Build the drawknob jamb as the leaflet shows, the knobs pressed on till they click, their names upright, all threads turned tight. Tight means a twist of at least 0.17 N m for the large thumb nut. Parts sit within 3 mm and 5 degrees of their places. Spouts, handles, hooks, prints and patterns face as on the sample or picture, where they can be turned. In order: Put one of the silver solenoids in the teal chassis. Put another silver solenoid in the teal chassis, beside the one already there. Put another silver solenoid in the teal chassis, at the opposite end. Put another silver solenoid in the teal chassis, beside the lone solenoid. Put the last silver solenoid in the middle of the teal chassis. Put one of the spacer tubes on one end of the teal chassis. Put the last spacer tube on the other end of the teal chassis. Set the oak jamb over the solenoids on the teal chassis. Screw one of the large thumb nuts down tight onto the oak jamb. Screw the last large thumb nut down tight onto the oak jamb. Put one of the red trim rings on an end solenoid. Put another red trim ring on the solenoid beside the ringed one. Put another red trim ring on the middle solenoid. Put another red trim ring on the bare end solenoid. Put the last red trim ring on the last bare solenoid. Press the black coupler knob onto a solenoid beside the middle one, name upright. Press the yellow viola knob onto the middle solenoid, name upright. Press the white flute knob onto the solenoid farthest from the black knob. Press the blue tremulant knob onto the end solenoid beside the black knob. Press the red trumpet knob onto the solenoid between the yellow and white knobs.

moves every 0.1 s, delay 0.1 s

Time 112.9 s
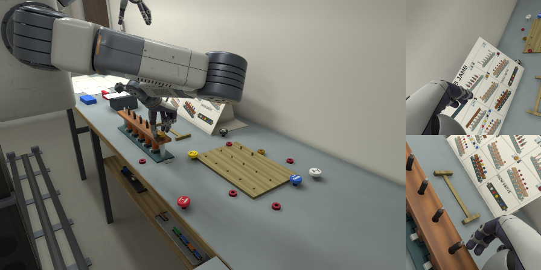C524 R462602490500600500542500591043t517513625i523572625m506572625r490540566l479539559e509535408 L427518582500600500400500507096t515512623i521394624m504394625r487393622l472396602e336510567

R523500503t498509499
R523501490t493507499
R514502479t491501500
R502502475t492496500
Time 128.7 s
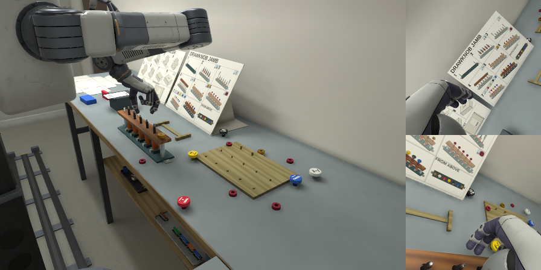C524 R446588505500600500598500518036t515521624i524572625m506573626r490540566l479539559e492517469 L391518596500600500401500487096t515512623i521394624m504394625r487393622l472396602e304510564

hold
R510501499500498500500
R522502497500496500500
R533503495500491500500
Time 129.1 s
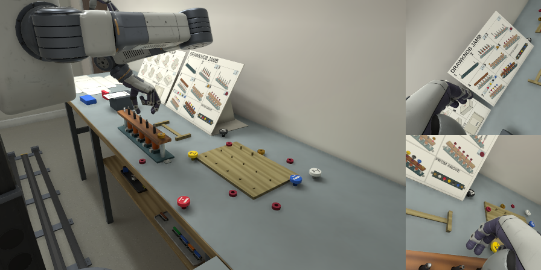C524 R448588505500600500598500519036t515521624i524572625m506572626r490540566l479539559e493516468 L391518597500600500401500487096t515512623i521394624m504394625r487393622l472396602e304510564

R537505493500485500500
R539506493500481500500e526485457
R539506494500480500500e525484453
R540505494500479500500e522484450
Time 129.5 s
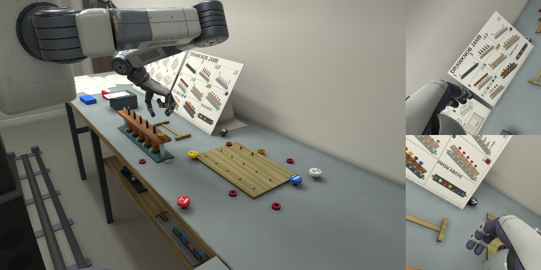C524 R462591503500600500592500538036t515521624i524572625m506572626r490540566l479539559e502512454 L391518596500600500401500487096t515512623i521394624m504394625r487393622l472396602e304510564

R539505494500479500500
R540506494501479500500
R540507493501480500500
R541506494500479500500e510503443
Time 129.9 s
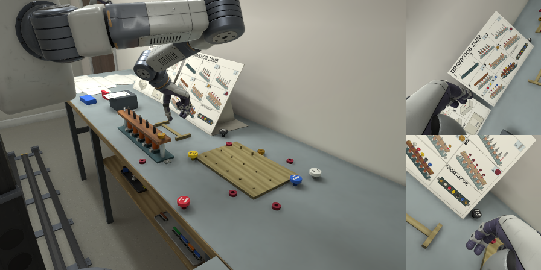C524 R477593500500600500578500562036t515521624i524572625m506572626r490540566l479539559e510507435 L391518596500600500401500487096t515512623i521394624m504394625r487393622l472396602e304509564

R539506494500479500500e507509443
R540506494500479500500e504513444
R540505494501480500500e500511453
R540506493500480500500e498506462
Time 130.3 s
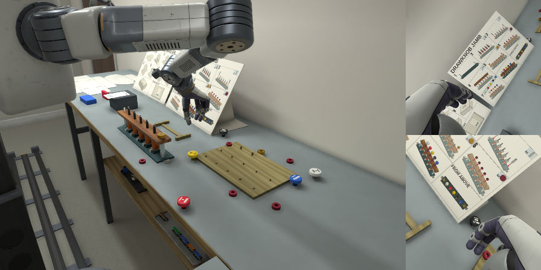C524 R493595498500600499558501581036t515521624i524572625m506572626r490540566l479539559e513510413 L391518596500600500401500487096t515512623i521394624m504394625r487393622l472396602e304510564

R540507494500479500500e497505469
R539506494500479500500e497504475
R539506495500479500500e498505482
R537505494500480500500e498502489 Le500498500
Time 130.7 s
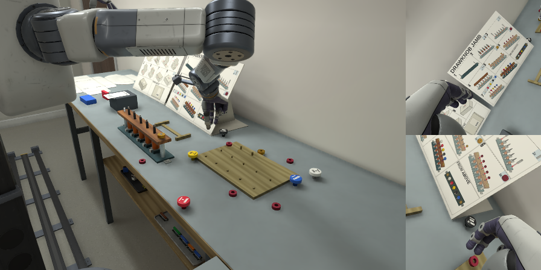C524 R508598495500600499534501594036t515521624i524572625m506572626r490540566l479539559e512512400 L391518596500600500401500487096t515512623i521394624m504394625r487393622l472396602e304510564

R536506494501481500500e499501496
R535506495501482499500e500505498
R534505496500482499500e500512500
R532507495500482499500e499522498
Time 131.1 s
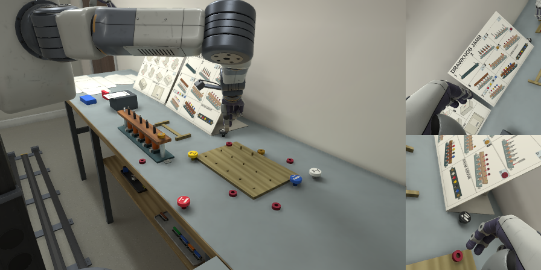C524 R522600493500600500510500599036t515521624i524572625m506572626r490540566l479539559e511513397 L391518596500600500401500487096t515512623i521394624m504394625r487393622l472396602e304509564

R534507495500481500500e499527502
R537508494500480500500
R538510494500478500500
R538513495500478500500
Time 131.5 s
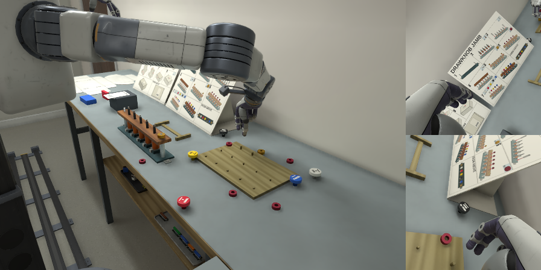C524 R538603490500600499481501598036t515521624i524572625m506572626r490540566l479539559e511524400 L391518596500600500401500487096t515512623i521394624m504394625r487393622l472396602e304509564

R537517495500479500500
R534521496501482500500
R524525496501488500500
R514524497500494499500
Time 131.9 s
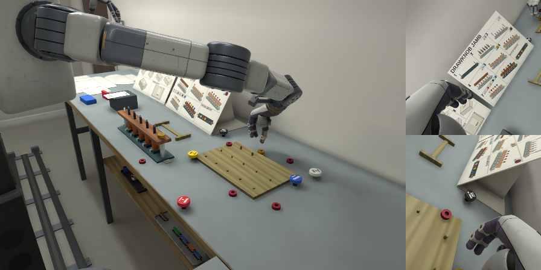C524 R550611489499600500459499591036t515521624i524572625m506572626r490540566l479539559e510534414 L391518597500600500401500487096t515512623i521394624m504394625r487393622l472396602e304509564

R506516498
hold
R501500500
hold
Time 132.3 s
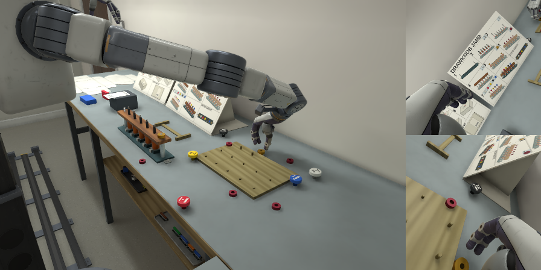C524 R551615488500600500457500590036t515521624i524572625m506572626r490540566l479539559e509536418 L391518596500600500401500487096t515512623i521394624m504394625r487393622l472396602e304509564

hold
R501504500
R501508500
R501513500
R501515500
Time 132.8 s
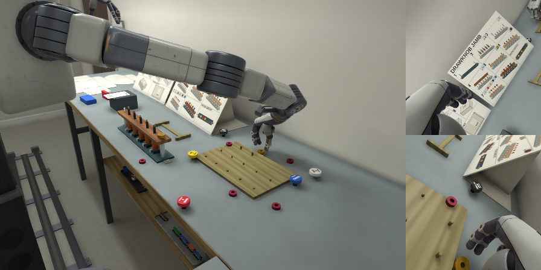C524 R552616488500600500457500590036t515521624i524572625m506572626r490540566l479539559e509537419 L391518596500600500401500487096t515512623i521394624m504394625r487393622l472396602e304509564

R501514500
R500512500
hold
R500503500
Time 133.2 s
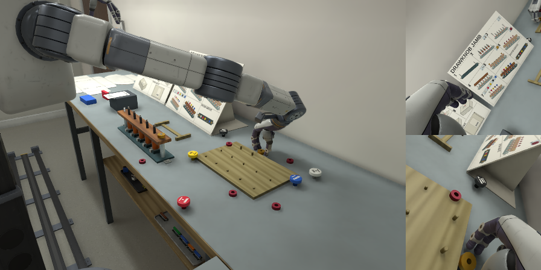C524 R552621488500600500457500590036t515521624i524572625m506572626r490540566l479539559e508541422 L391518596500600500401500487096t515512623i521394624m504394625r487393622l472396602e304509564

hold
hold
Rt500502500i500499500m500497499
R500500500500499500500t500511500i500490500m500494499
Rt500510500m500495500
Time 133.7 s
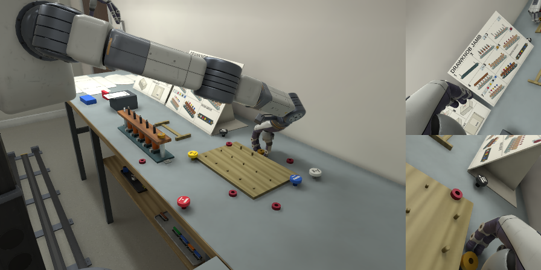C524 R552622488500600500457500590034t515522624i524571625m506571625r490540566l479539559e508541422 L391518596500600500401500487096t515512623i521394624m504394625r487393622l472396602e304509564

R499500501500500500500t500504500i500496500m500496500
Rt500498500m500496500
R499500500500500500500m500495500
R500500500500499500500t501504499i500497499m500499499r500500499
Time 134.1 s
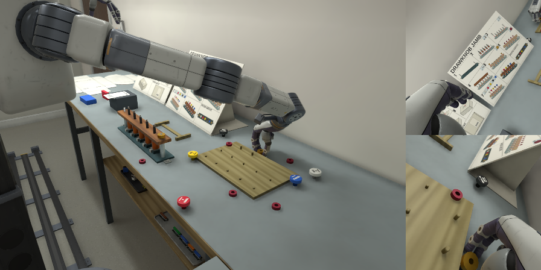C524 R552622488500600500457500590024t514527624i524566625m506565625r490540566l479539559e508541422 L391518596500600500401500487096t515512623i521394624m504394625r487393622l472396602e304509564

Rt501510498i499495499m500498499r500500497l500501498
Rt501509498m500499499l501500497
Ri499495499m500497499r500500497l501501497
Rt501508498i499494499m500496499r500500497l501501498
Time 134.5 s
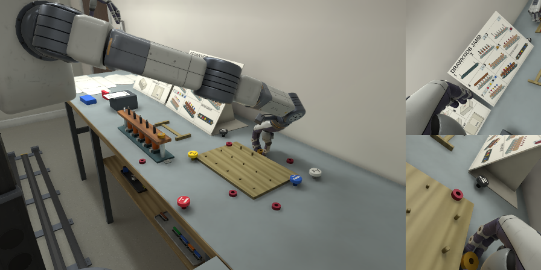C524 R552622488500600500456500590021t515529624i523565625m506565625r490540564l479539557e508541423 L391518596500600500401500487096t515512623i521394624m504394625r487393622l472396602e304509564

R500496500t501510497i499493498m500495498r500500497l500500498
R500490500t501511497r500500497l500500498e504491494
R495482502t501512497i499493498m500495498r500500497l500500498e507484486
R486475506l500501498
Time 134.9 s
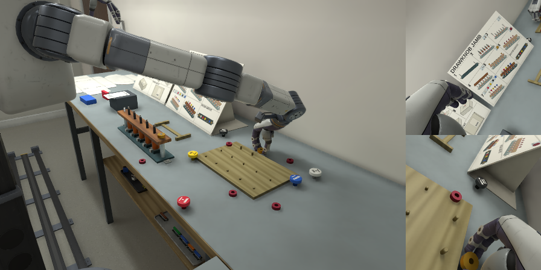C524 R552620489500600500456500590020t515529624i523564625m506564624r490540560l479540555e508540422 L391518596500600500401500487096t515512623i521394624m504394625r487393622l472396602e304510564

R472473512500499500500i499493498r500501497l500501498
R461475517500498500500t501513497l500501498
R452480520500497501500i499492498l500501498e504483485
R448484522500496501500t501515496i499491498m500494498r499501499e503485492
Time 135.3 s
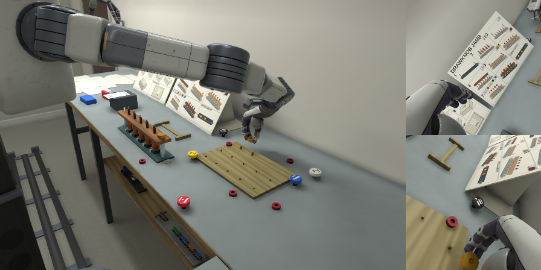C524 R540610494501600500455501589020t515529624i524564625m506564624r491541557l478541552e511532413 L391518596500600500401500487096t515512623i521394624m504394625r487393622l472396602e304510564

R447487523500496500500e503487499
R447489524500496500500t502516495r499502499e502489503
R447489523501496500500e502491508
R445489524501495501500i498491497e501492511
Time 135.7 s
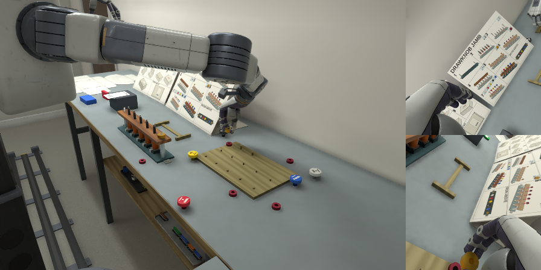C524 R518605504501600500450501586019t514530624i524564626m506564625r490542556l478542551e512526412 L391518596500600500401500487096t515512623i521394624m504394625r487393622l472396602e304510564

R445489524500496501500e501491516
R446491523500496501500e500493518
R447490523500496500500e500490522
R446489524500496500500
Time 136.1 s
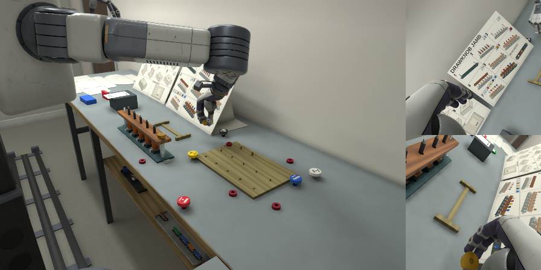C524 R499601512500600500445500584019t514530624i524564625m506564625r490542556l478542551e512524417 L391518596500600500401500487096t515512623i521394624m504394625r487393622l472396602e304510564

R445490524500496500500
R447489523500496500500
R447490523501496500500e494488533
R446490523501496500500e491488538
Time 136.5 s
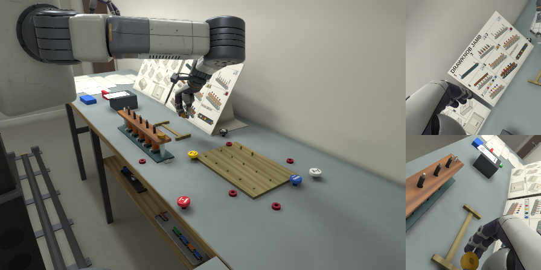C524 R479597521500600500441501581019t514530624i524564625m506564625r490542556l478542551e511520428 L391518596500600500401500487096t515512623i521394624m504394625r487393622l472396602e304510564

R446490523500496500500e489488539
R445490523500495501500e486490542
R446491523500496500500
R447490524500496500500
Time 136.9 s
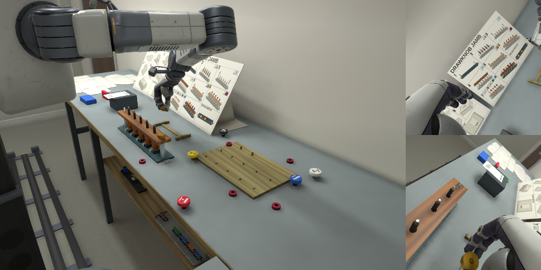C524 R458594530500600500436500577019t514530624i524564625m506564625r490542556l478542551e507515443 L391518596500600500401500487096t515512623i521394624m504394625r487393622l472396602e304510564

R447490524500496500500
R446491524500496500500e476493540
R446492523501496500500e472493541
R445494523501496500500e470495539
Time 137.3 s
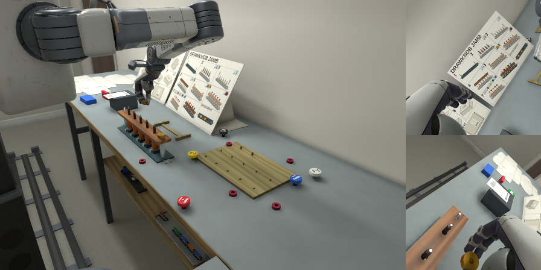C524 R437590540500600500432501574019t514530624i524564625m506564625r490542556l478542551e499512459 L391518596500600500401500487096t515512623i521394624m504394625r487393622l472396602e304510564

R449500522500496500500e469501536
R454507520500497500500e469505533 Le500498500
R466513515
R481517508
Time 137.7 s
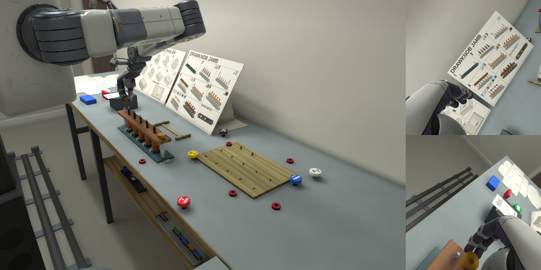C524 R418591548501600500429501570019t514530624i524564625m506564625r490542556l478542551e487512474 L391518597500600500401500487096t515512623i521394624m504394625r487393622l472396602e304511564

R493516503
hold
R501502500
Rt503515496i499490497
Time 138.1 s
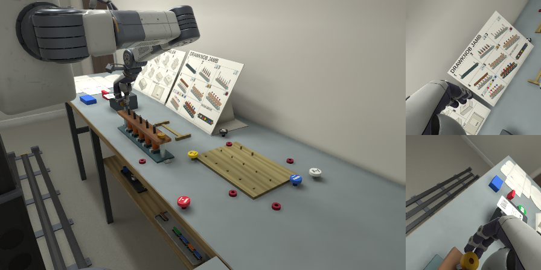C524 R415596550500600500429500570019t514530624i524564625m506564625r490542556l478542551e483515478 L391518596500600500401500487096t515512623i521394624m504394625r487393622l472396602e304510564

hold
hold
R501502499499500503500
R502504499498500505500
R502506499
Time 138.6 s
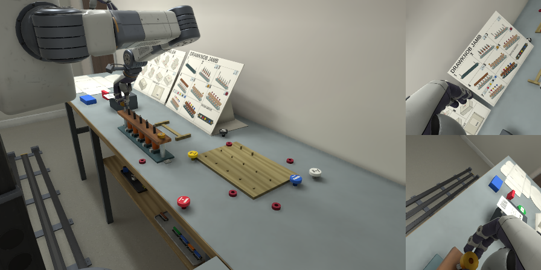C524 R415596550500600500429500570019t515530624i525564625m506564625r490542556l478542551e484516477 L391518596500600500401500487096t515512623i521394624m504394625r487393622l472396602e304510564

R501505500
R500506500
R499506500
R499506500
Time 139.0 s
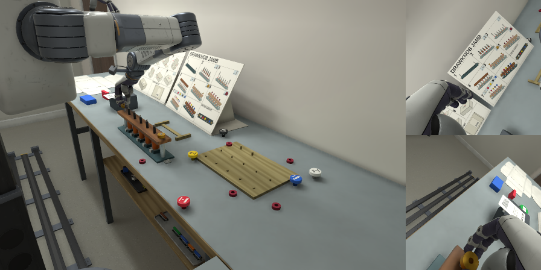C524 R415598550496600498429498570019t515530624i525564625m506564625r490542556l478542551e484520476 L391518596500600500401500487096t515512623i521394624m504394625r487393622l472396602e304510564

R500506500
R500506500
R500505500
R500503500
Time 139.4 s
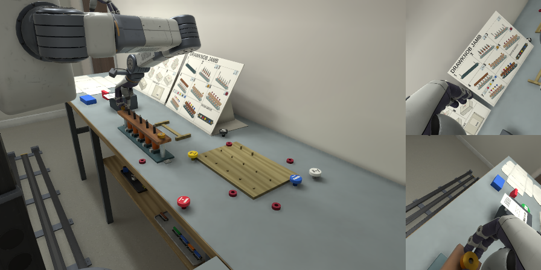C524 R415600550496600498429498570019t515530624i525564625m506564625r490542556l478542551e484521477 L391518596500600500401500487096t515512623i521394624m504394625r487393622l472396602e304510564

R500500500
hold
hold
Ri497489496m500495498
hold
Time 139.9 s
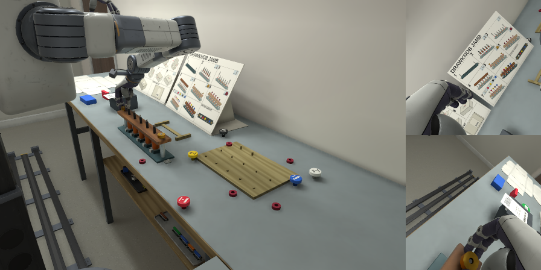C524 R415601550496600498429498570019t515530624i525564625m506564625r490542556l478542551e484522477 L391518596500600500401500487096t515512623i521394624m504394625r487393622l472396602e304510564

hold
R498500500t503514496i498490497
R489501500500500498500t501507498i499495498m500498499
R479501502501500496500t500500499i500501500m500501500e485497513
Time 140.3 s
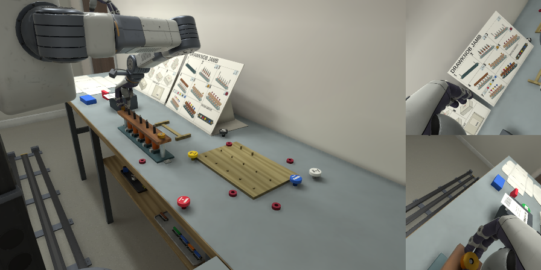C524 R415601550496600498429498570019t515529624i523563625m506564625r490542556l478542551e484522477 L391518596500600500401500487096t515512623i521394624m504394625r487393622l472396602e304510564

R472501506t501499500i501503500m500503500e482505514
R474501513t501501500i501508502m500506501e484517510
R485500521t499501500i500508501m500507501r500499502l500499502e487523506
R498501524t498499499i500506500r500499504l501497503e489526503
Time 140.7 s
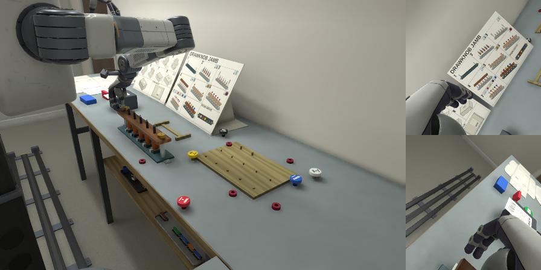C524 R407601551500600499429501570028t517523625i524565625m506566625r490542556l478542551e479523481 L391517596500600500401500487096t515512623i521394624m504394625r487393622l472396602e304510564

R513501518i500504500r501497505l501498505e498525496
R521501508t497497499m500502500r500499506l500499503e506520491
R523501496t496495500m500501500l500500502e514517485
R519501487t497491501r500501503l500500502e517510484
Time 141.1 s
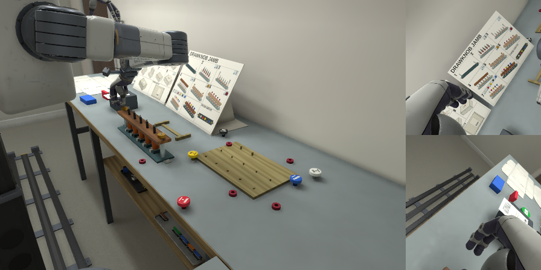C524 R409601559499600499429500570028t516529623i524572625m506571625r490540561l479539555e477532481 L391518597500600500401500487096t515512623i521394624m504394625r487393622l472396602e304510564

R509502480t499489502r500500502
R500501479t502490502r500500502
R489500483t504494502l501500502
R483499491t505498501r500500501
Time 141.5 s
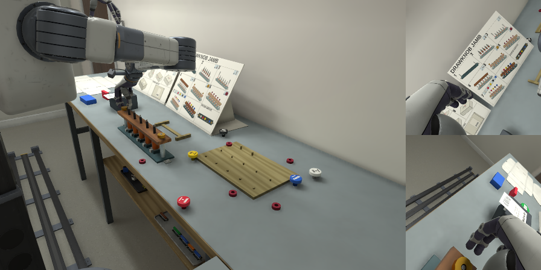C524 R413601552500600499429500570040t511517624i524572626m506572625r490540565l478539557e483534475 L392518596500600500401500487096t515512623i521394624m504394625r487393622l472396602e304510564

R480500501t503502500
R483501510t502505500l500500501
R489501518t501507499e483507511
R499500522t499509499e485513507
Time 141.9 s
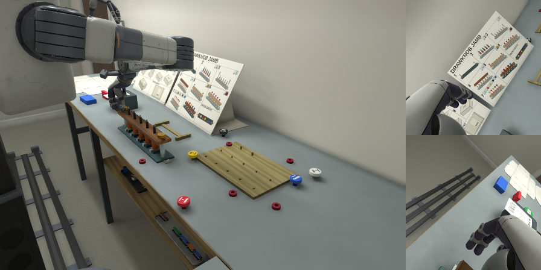C524 R407601552500600499429500570043t517514625i524572626m506572625r490540566l479539559e480535477 L391518596500600500401500487096t515512623i521394624m504394625r487393622l472396602e304510564

R512500519t495508499e493518499
R522501511t493504499e502518492
R525502498t494500500e511512487
R521502487t495495500
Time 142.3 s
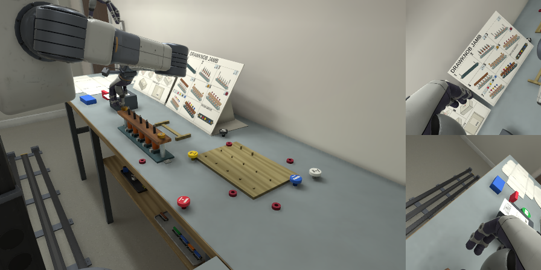C524 R409601558500600499429500570029t517528623i524572626m506572625r490540566l479539559e476540478 L391518597500600500401500487096t515512623i521394624m504394625r487393622l472396602e304510564

R511502480t498492501
R500501479t501491502
R489501483t504493502
R483501490t506497501
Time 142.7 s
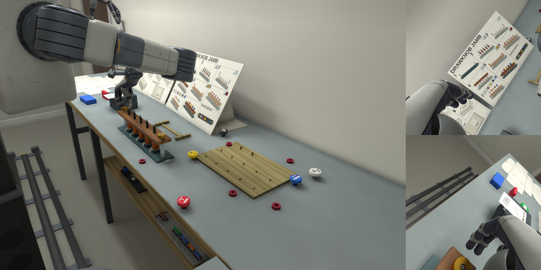C524 R414601553500600499429500570035t508522624i524572626m506572625r490540566l479539559e481542473 L392518596500600500401500487096t515512623i521394624m504394625r487393622l472396602e304510564

R480501500t507500500
R481500509t506504500
R488500518t504507500
R498500523t500508499
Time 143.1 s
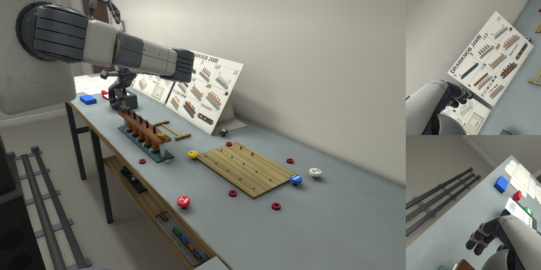C524 R407602551500600499429501570043t517514625i524572626m506572625r490540566l479539559e479542475 L391518596500600500401500487096t515512623i521394624m504394625r487393622l472396602e304510564

R511501519t497507499
R522501511t494504499
R525502498t493500500
R521502487t494494501
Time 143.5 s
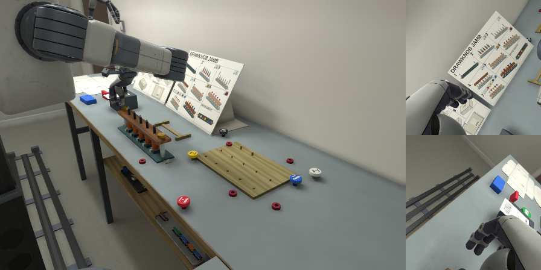C524 R408601558500600499429500570028t520529623i524572626m506572625r490540566l479539559e476542478 L391518597500600500401500487096t515512623i521394624m504394625r487393622l472396602e304510564

R511502480t497490502
R500502478t500488502e513498490
R489501482t504491502
R483500488t506496501
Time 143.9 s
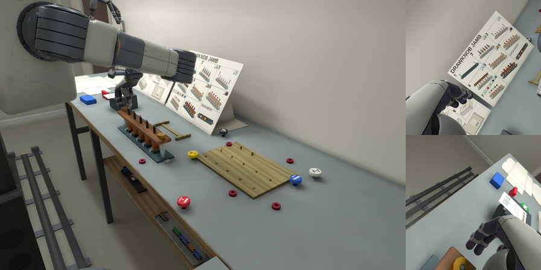C524 R414602553500600499429500570035t509522624i524572626m506572625r490540566l479539559e481542473 L392518596500600500401500487096t515512623i521394624m504394625r487393622l472396602e304510564

R483500491t506500500
R489500490t505503500
R502501492t503504500
R514500495t500503500
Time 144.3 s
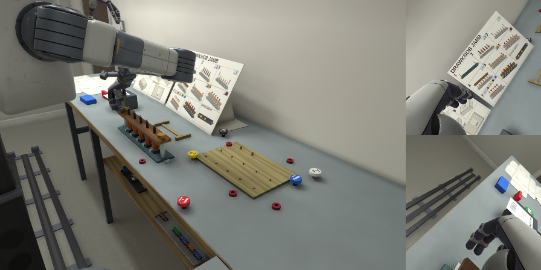C524 R408602549500600499429500570039t515518625i524572626m506572625r490540566l479539559e481542473 L391518597500600500401500487096t515512623i521394624m504394625r487393622l472396602e304510564

R519499502t499503500
R518498507
R512499508
hold
